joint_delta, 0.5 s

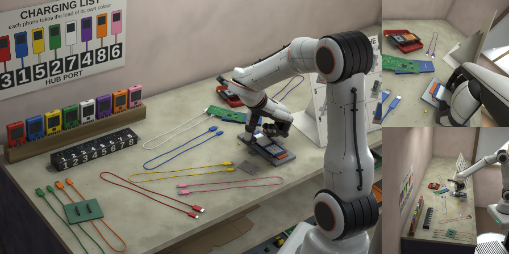R joints 30 14 119 -65 60 98, 427 -356 14, 2 0 -100, -35 -94 -1, 27, tips 23 32 154, 23 101 156, 9 62 105, -14 58 91, -31 57 83. Torso joints 422. Camera -144 1156 1139, 39 -72 -57, -85 -52 8

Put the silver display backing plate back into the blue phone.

R494463506502540461501t500499500i500501500m500500500r500499503l501499502
